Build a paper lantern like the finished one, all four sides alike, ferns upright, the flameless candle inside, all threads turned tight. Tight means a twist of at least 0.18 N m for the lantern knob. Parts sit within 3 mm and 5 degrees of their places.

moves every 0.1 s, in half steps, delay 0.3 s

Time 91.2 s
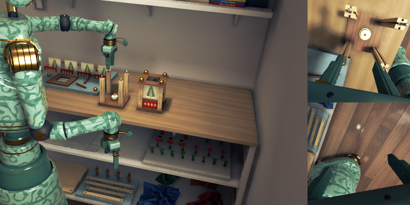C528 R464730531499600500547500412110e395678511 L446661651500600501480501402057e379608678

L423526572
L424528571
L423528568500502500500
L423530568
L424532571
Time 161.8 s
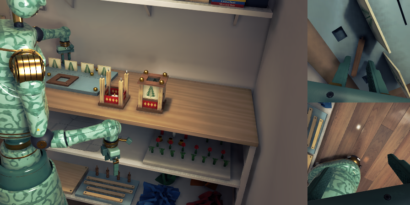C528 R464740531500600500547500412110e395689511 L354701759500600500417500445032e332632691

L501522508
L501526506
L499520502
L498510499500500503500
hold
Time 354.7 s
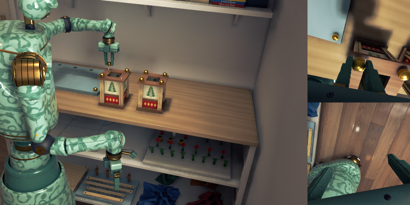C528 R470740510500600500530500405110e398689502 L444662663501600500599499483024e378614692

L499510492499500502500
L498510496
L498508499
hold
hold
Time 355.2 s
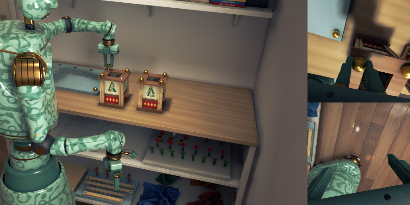C528 R470740510500600500530500405110e398689502 L444664660499600500599501483024e379614691

hold
L500506500
L500512500
L498508499500502500500
L500504500500510500500
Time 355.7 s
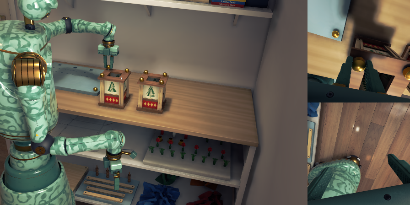C528 R470740510500600500530500405110e398689502 L444666660499600500599501483024e379615691

L500504500500546500500
L500504500500582500500
L500504500500602500500
L500504500500608500500
L500504500500610500500
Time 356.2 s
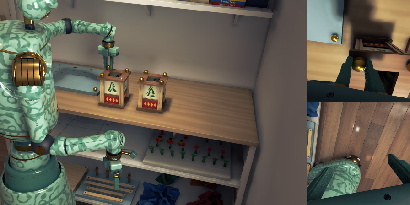C528 R470740510500600500530500405110e398689502 L444667660499600500588501452024e379617691

L500504500500610500500
L500504500500610500500
L500504500500610500500e501524496
L499504502500610500500
L499504502500610500500
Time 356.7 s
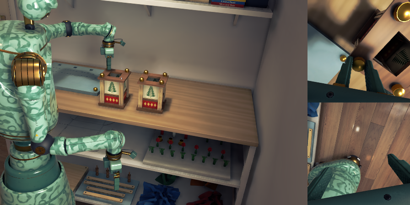C528 R470740510500600500530500405110e398689502 L444667660499600500503500400024e379621691

L499504502500608500500
L499504502500608500500
L499504502501610498500e502528494
L499504502501610498500
L499504502502610501500
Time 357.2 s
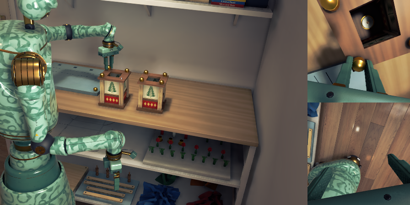C528 R470740510500600500530500405110e398689502 L444667660499600500422499438024e380625690

L499504502502610501500
L499504502501610498500e503532490
L499504502500610500500
L499504502500610500500e501510496
L499502502501610498500e498500499
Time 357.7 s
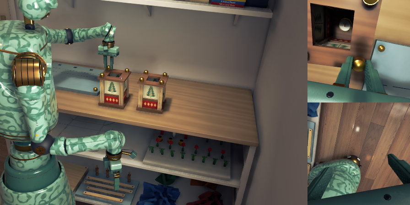C528 R470740510500600500530500405110e398689502 L444667660499600500411499546024e381633688

L499502502500610500500e500502500
L499502502500610500500e500502500
L499502502501610498500e500500500
L499502502501610498500e498502499
L500502500500606500500e501502498
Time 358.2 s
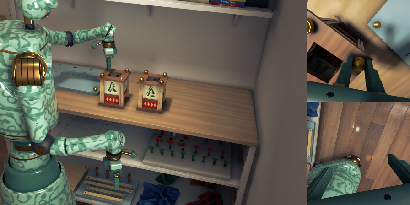C528 R470740510500600500530500405110e398689502 L444667660499600500495500600024e381634687

L500502500502596501500
L500502500500558500500
L500502500500520500500
hold
hold
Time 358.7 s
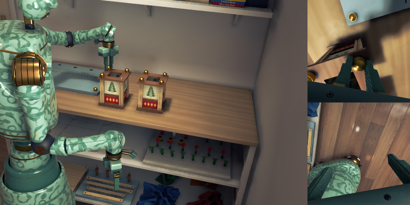C528 R470740510500600500530500405110e398689502 L444667660499600500573501568024e381635687

L500502500500498500510
L500502500500490500500
L500502500500462500500
L499498502501430498500
L498498499501408498500
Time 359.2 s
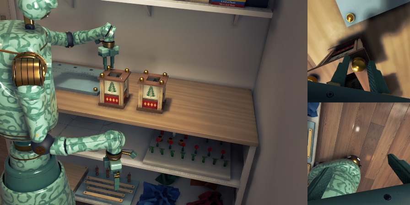C528 R470740510500600500530500405110e398689502 L444667660499600500573501568034e381635687

L498500499500398500500
L500500500500394500500
L500498500498392499500
L500498500498392499500
L498498499500392500500
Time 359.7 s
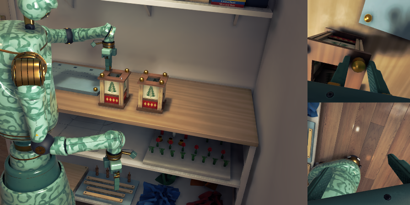C528 R470740510500600500530500405110e398689502 L444667660499600501495499600034e380629689

L498498499500392500500
L500498500500392500500e498488503
L500500500500392500500
L498500499500392500500
L498498499500392500500
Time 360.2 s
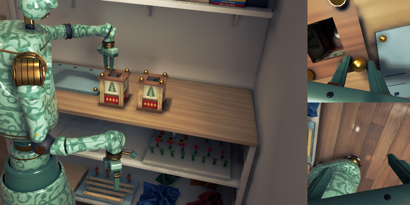C528 R470740510500600500530500405110e398689502 L444667660500600500411499546034e379623690

L498498499500392500500
L500500500500392500500
L500500500500392500500
L500498500498390499500
L500498500498390499500
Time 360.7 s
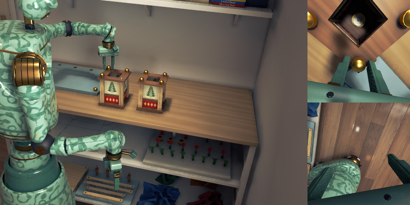C528 R470740510500600500530500405110e398689502 L444667660499600501410500456034e379619691

L498500499500392500500
L498500499500392500500
L498498499500392500500
L500498500500392500500
L500500500500394500500
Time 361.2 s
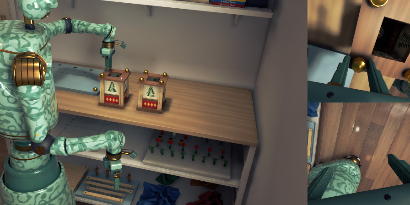C528 R470740510500600500530500405110e398689502 L444667660499600500494500400034e379615691

L500500500498394499500
L498498499498404499500
L498498499500420500500
L498500499500452500500
L500498500500484500500
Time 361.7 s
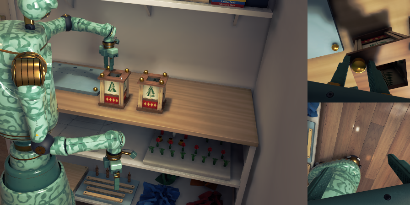C528 R470740510500600500530500405110e398689502 L444667660500600500586500450034e379611691

L500498500500498500500
hold
L498500499500500500482
L498500499500502500500
L500500500500508500500
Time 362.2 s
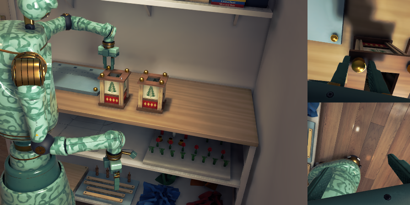C528 R470740510500600500530500405110e398689502 L444667660499600500595501470034e379610691

L500500500500530500500
L500500500500556500500
L500500500500582500500
L500500500500600500500
L500500500500606500500
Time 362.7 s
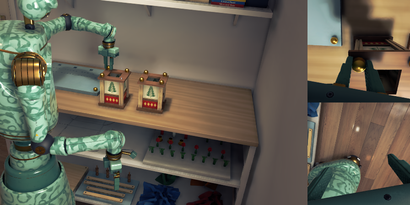C528 R470740510500600500530500405110e398689502 L444667660499600500586501448024e379611691

L500500500500608500500
L500500500500608500500
L500500500500610500500
L500500500500608500500
L500500500500608500500
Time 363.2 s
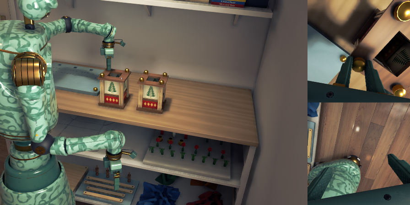C528 R470740510500600500530500405110e398689502 L444667660499600500513500401024e379614691

L500500500500608500500
L500500500500608500500
L500500500500608500500
L500500500501608498500
L500500500501608498500
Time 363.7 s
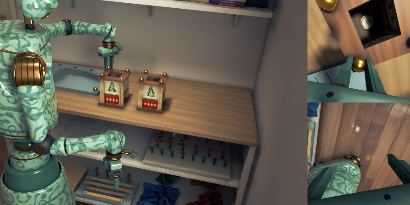C528 R470740510500600500530500405110e398689502 L444667660499600500415499447024e379619691

L500500500500608500500
L500500500501610498500
L500500500501608498500
L500500500500608500500
L500500500500608500500
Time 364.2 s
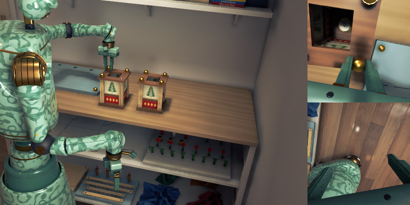C528 R470740510500600500530500405110e398689502 L444667660499600500412499547024e380623690

L500500500500608500500e502528494
L500500500500608500500
L500500500500608500500
L500500500500610500500
L500500500500608500500
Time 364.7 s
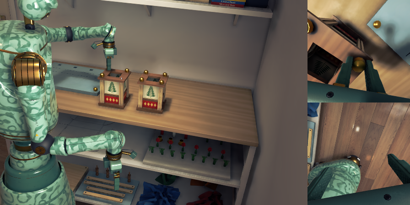C528 R470740510500600500530500405110e398689502 L444667660499600500496500600024e380629689

L500500500500606500500
L499500502500590500500e503528490
L499500502500568500500
L500500500500536500500
L500500500500512500500
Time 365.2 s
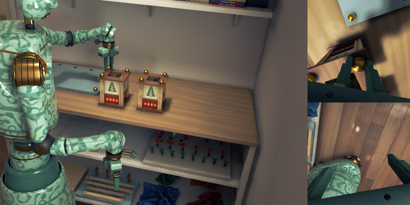C528 R470740510500600500530500405110e398689502 L444667660499600500581501559024e381636687

hold
hold
L499500502500496500510
L499500502500488500500
L498500499500456500500
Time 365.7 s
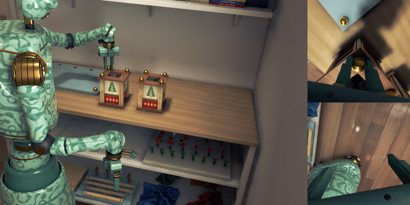C528 R470740510500600500530500405110e398689502 L444667660499600500590501544024e382637686

L500498497500422500500
L500498500500402500500
L500498500501394498500
L498498499501392498500
L498498499498392499500e495484506
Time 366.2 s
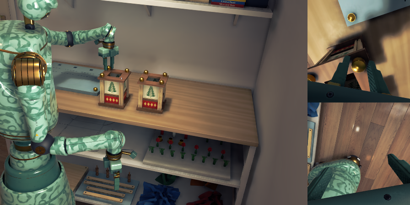C528 R470740510500600500530500405110e398689502 L444667660499600500563500577034e381634687

L500500500498392499500
L500500500500392500500
L498498499500392500500
L498498499500392500500
L500498500500392500500
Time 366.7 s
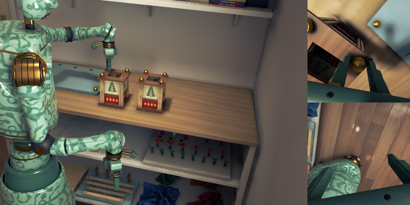C528 R470740510500600500530500405110e398689502 L444668660499600500456499590034e380627690

L500498500500392500500
L498500499500392500500
L498500499500392500500
L500498500500392500500
L500498500500392500500
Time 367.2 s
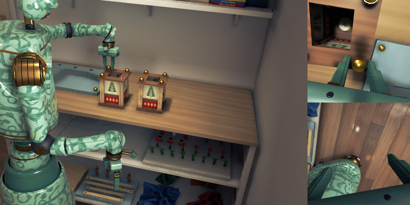C528 R470740510500600500530500405110e398689502 L444667660499600500400499507034e379621691

L498498499498392499500
L498498499501392498500
L500498500500392500500
L500500500498392499500
L500500500500392500500
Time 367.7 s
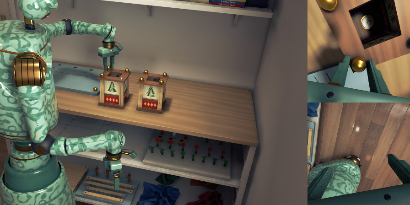C528 R470740510500600500530500405110e398689502 L444667660499600501444500417034e379616691

L498498499500392500500
L498498499500392500500
L498498499500392500500
L500498500498392499500
L500498500498392499500
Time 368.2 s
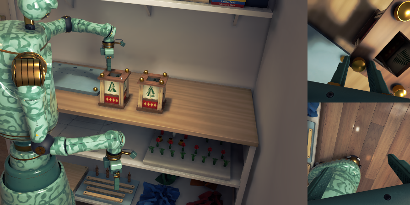C528 R470740510500600500530500405110e398689502 L444667660499600501543501410034e379613691

L498500499500396500500
L498500499500410500500
L500498500500446500500
L500498500500482500500
hold
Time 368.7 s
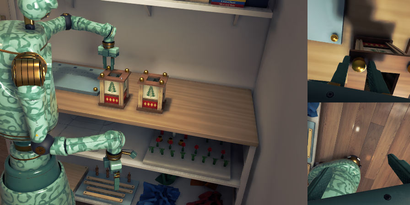C528 R470740510500600500530500405110e398689502 L444667660499600500599501485034e379609691

hold
L498500499500502500482
L498500499500510500500
L500498500500538500500
L500498500500570500500
L500498500500592500500
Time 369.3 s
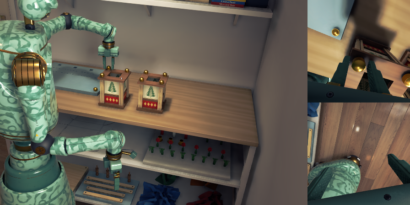C528 R470740510500600500530500405110e398689502 L444667660499600500600501492024e379609691

L500498500500604500500
L500498500500608500500
L500498500500608500500
L500498500500610500500
L500498500500610500500
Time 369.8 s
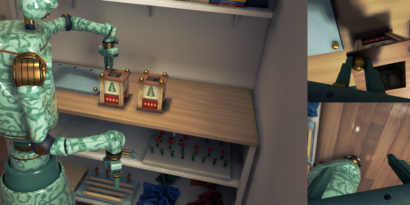C528 R470740510500600500530500405110e398689502 L444667660499600500573501432024e379611691

L500500500500608500500
L500500500500608500500
L500500500500608500500
L500500500500608500500
L500500500500608500500
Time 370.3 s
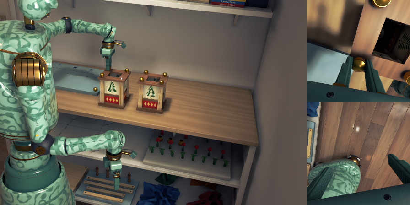C528 R470740510500600500530500405110e398689502 L444667660500600500468500405024e379616691

L500500500500608500500
L500500500500608500500
L500500500500610500500
L500500500500608500500
L500500500501608498500
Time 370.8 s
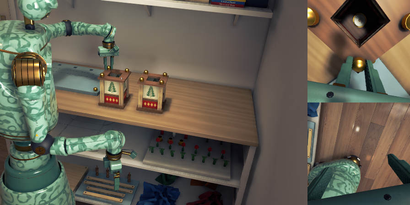C528 R470740510500600500530500405110e398689502 L444667660499600500402499480024e379620691

L500500500501608498500
L500500500501608498500
L500500500501610498500e502526494
L500500500500610500500
L500500500500608500500
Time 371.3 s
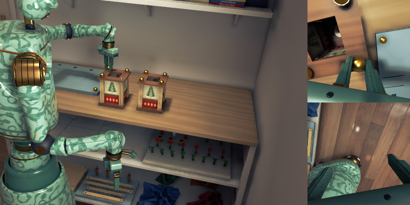C528 R470740510500600500530500405110e398689502 L444667660499600500433500575024e380625690

L500500500501608498500
L499500502501608498500
L499500502500606500500e504528491
L499500502500598500500
L500500500501584498500
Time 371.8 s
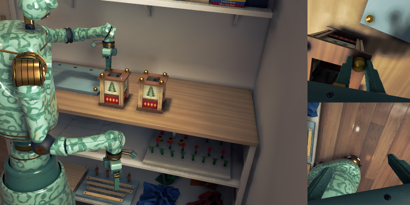C528 R470740510500600500530500405110e398689502 L444667660499600500531500595024e380631688

L500500500501548498500
L500500500500516500500
hold
hold
L499500502500496500510
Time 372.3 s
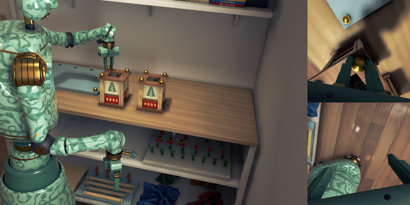C528 R470740510500600500530500405110e398689502 L444667660499600500585501552024e381636687

L499500502500488500500
L500498500500456500500
L498498499501422498500
L498498499500402500500
L500498500500394500500e498480506
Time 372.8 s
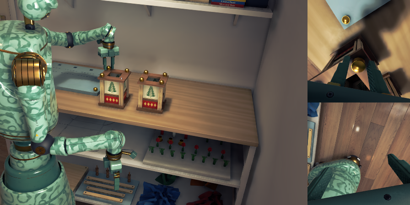C528 R470740510500600500530500405110e398689502 L444668660499600500581501559034e381634687

L500498500500392500500
L500500497498392499500
L498500499500392497500
L498498499500392500500
L500498500500392500500
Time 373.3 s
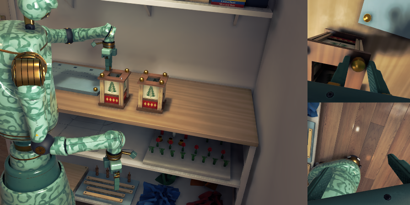C528 R470740510500600500530500405110e398689502 L444667660499600500508500600034e380629689

L500498500500392500500
L498498499500392500500
L498498499500392500500
L500498500500392500500
L500500500500392500500
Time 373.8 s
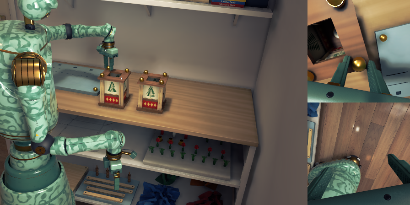C528 R470740510500600500530500405110e398689502 L444667660500600500418499557034e379623690

L500500500498390499500
L498498499498390499500
L498498499500392500500
L500498500500392500500
L500498500500392500500
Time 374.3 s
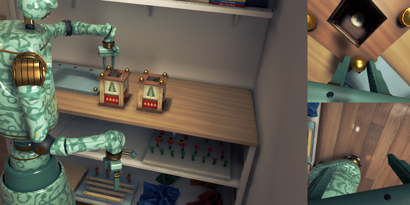C528 R470740510500600500530500405110e398689502 L444667660500600500414500449034e379617691

L498500499500392500500
L498500499500392500500
L500498500500392500500
L500498500498392499500
L498498499498390499500
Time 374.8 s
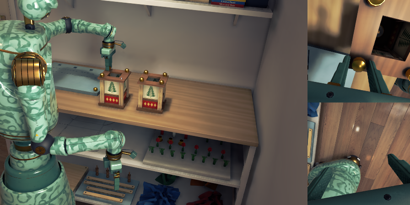C528 R470740510500600500530500405110e398689502 L444667660499600501490501400034e379614691

L498498499500392500500
L498500499500394500500
L500500500500398500500
L500498500500408500500
L498498499500444500500
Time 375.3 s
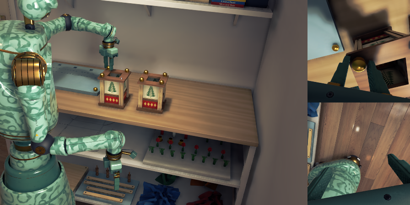C528 R470740510500600500530500405110e398689502 L444667660499600500581501442034e379610691

hold
hold
hold
L500500500500502500482
L500500500500510500500
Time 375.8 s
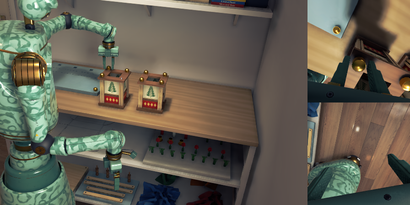C528 R470740510500600500530500405110e398689502 L444667660499600500600501503034e379608691

L500498500500538500500
L500498500500570500500
L500498500500594500500
L500498500500604500500
L500498500500608500500
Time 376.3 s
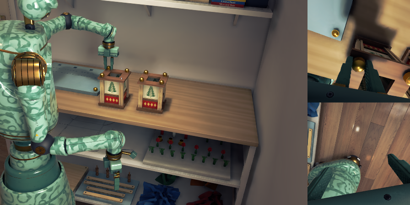C528 R470740510500600500530500405110e398689502 L444667660499600500598501482024e379609691

L500498500500608500500
L500498500500608500500
L500498500500608500500
L500498500500608500500
L500498500500608500500
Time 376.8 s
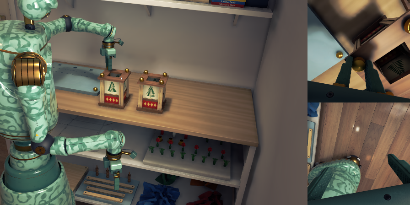C528 R470740510500600500530500405110e398689502 L444667660499600500537501407024e379612691

L500498500500610500500
L500498500500608500500
L500498500500608500500
L500498500502608501500
L500498500502608501500
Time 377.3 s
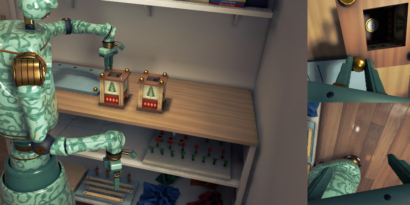C528 R470740510500600500530500405110e398689502 L444667660500600500438500421024e379616691

L500498500500608500500
L500498500500608500500
L500498500500608500500
L500498500500608500500
L500500500500610500500
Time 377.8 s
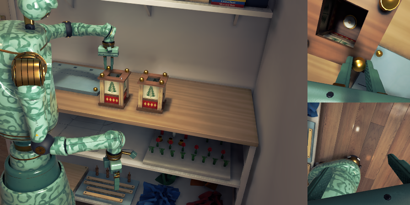C528 R470740510500600500530500405110e398689502 L444667660499600500401499513024e379621691

L500500500500610500500
L500500500500608500500e502526494
L500500500500608500500
L500500500500608500500
L500500500500610500500
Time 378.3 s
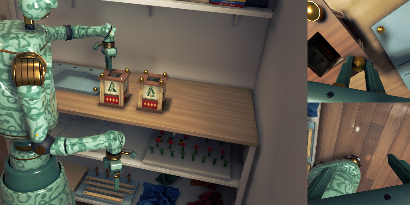C528 R470740510500600500530500405110e398689502 L444667660499600500462500592024e380625690

L500500500501608498500
L500500500501598498500
L500500500500582500500e504524491
L500500500500550500500
hold
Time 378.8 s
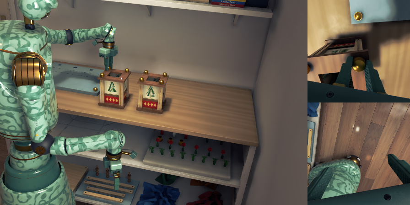C528 R470740510500600500530500405110e398689502 L444667660499600500559500581024e380632688

hold
hold
L500500500500498500510
L500500500500490500500
L500498500500456500500
L498498499500420500500
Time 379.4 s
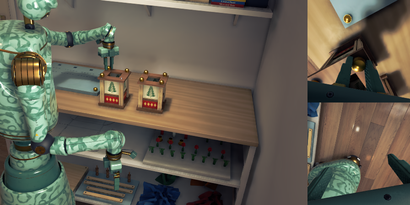C528 R470740510500600500530500405110e398689502 L444668660499600500581501559024e381635687

L498498499500402500500
L500498500500394500500
L500500500500392500500
L498500499501392498500e496484505
L498498499500392500500
